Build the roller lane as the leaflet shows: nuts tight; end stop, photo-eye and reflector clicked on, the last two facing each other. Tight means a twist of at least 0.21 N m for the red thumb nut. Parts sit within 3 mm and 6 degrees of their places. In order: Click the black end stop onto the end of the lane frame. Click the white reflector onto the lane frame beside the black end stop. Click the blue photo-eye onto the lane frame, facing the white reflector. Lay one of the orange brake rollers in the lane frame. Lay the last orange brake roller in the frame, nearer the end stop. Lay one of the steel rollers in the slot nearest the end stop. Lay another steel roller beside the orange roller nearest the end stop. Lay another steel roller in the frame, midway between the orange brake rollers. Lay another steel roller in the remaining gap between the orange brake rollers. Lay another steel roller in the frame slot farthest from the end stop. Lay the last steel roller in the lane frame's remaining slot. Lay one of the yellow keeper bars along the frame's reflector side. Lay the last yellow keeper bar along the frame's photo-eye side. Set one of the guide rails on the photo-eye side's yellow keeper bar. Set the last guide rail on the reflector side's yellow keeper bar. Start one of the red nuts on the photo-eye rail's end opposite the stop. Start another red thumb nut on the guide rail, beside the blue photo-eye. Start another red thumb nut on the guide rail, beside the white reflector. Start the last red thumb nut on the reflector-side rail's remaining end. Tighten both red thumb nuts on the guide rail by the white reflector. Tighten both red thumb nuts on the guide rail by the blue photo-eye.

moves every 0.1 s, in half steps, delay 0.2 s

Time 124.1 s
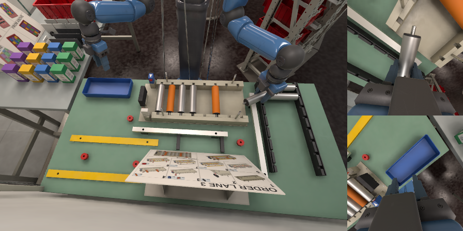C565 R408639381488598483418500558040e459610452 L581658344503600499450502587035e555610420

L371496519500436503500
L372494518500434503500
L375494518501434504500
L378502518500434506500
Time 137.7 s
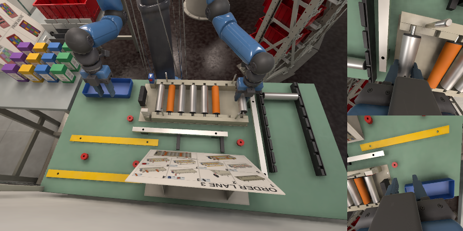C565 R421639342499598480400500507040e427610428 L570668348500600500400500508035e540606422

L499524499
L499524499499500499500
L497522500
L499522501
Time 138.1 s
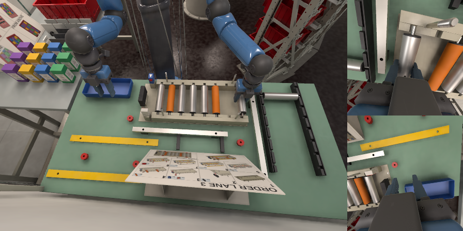C565 R421639342499598480400500507040e427610428 L570672348500600500400500508035e540606422

L501518501
L500510500
hold
hold
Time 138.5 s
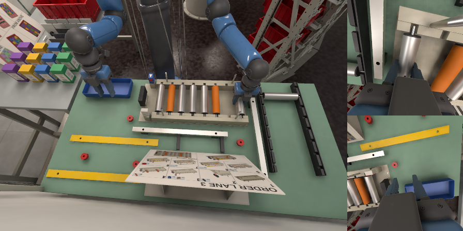C565 R421639342499598480400500507040e427610428 L570676348500600500400500508035e540606421

L500502500500500500514
L501502501500500500512
hold
hold
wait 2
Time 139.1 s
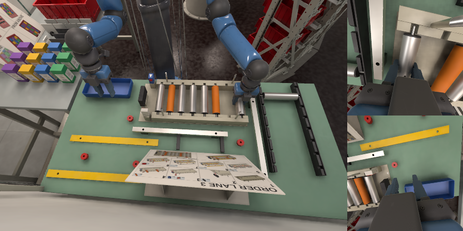C565 R421639342499598480400500507040e427610428 L570677348501600500400501508047e540606421

L500498500
hold
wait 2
L500472500
L506442500500504500500
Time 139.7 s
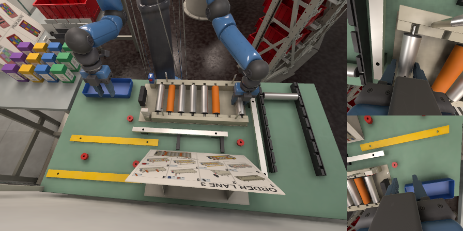C565 R421639342499598480400500507040e427610428 L570676348500600500400500508047e540606421

L528424504500524500500
L554420508501546499500
L580448510503570500500
L601482512501588501500
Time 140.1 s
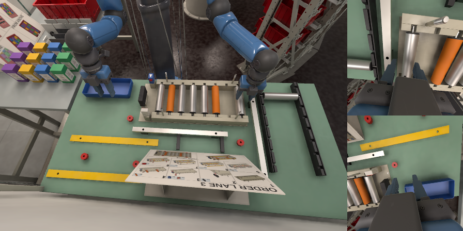C565 R421639342499598480400500507040e427610428 L576661349501600500403501526047e542606421

L608494514501592501500
L608492514501594499500
L608490514500596500500
L608488514500596500500
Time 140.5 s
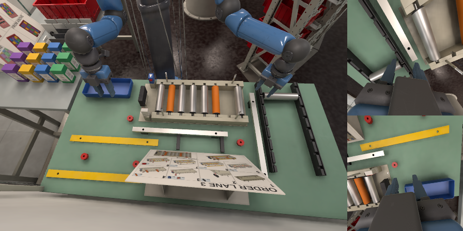C565 R421639341499598480400500507040e427610428 L602658352500600500451500587047e552602417

L600496513499588499500
L569524510499562499500
L538544506501534499500
L515536502501514499500
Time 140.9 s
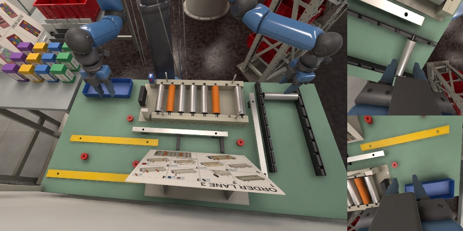C565 R421639342499598479400500507040e427610428 L620659355499600500501500600047e564596412

L503518500
L497506500499500499500
hold
hold
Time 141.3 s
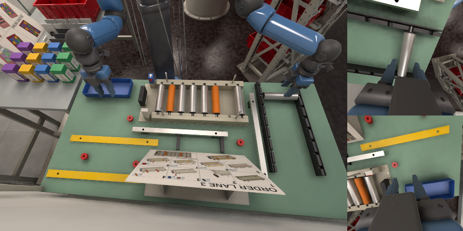C565 R421639341499598480400500507040e427610428 L622664355500600500508500600047e566595411

L500500500
L500506500
L499524501
L499538501
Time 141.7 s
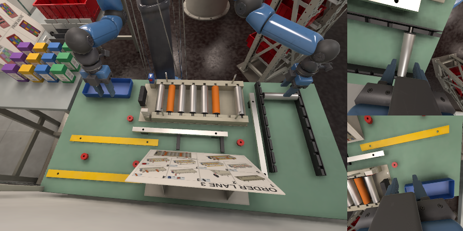C565 R421639342499598480400500507040e427610428 L622665355500600500508500600047e566595411

L499546501
L499548501
L499544501
L500532500
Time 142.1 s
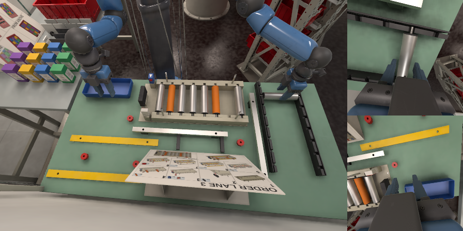C565 R421639342499598480400500507040e427610428 L621675355500600500508500600047e568593410

L500516500
hold
hold
hold
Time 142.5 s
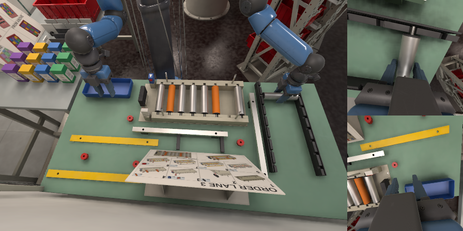C565 R421639342499598480400500507040e427610428 L621679355500600500508500600047e569592408

L500500500500500500478
hold
hold
hold
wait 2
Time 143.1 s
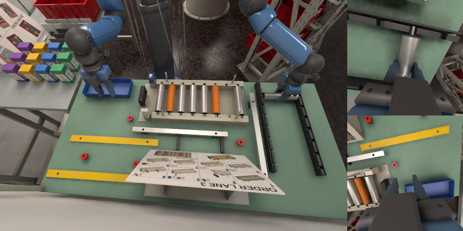C565 R421639342499598480400500507040e427610428 L621680355500600500508500600035e569592408

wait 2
L499472501
L496442501500498500500
L476418501500484500500
L448408497500464500500
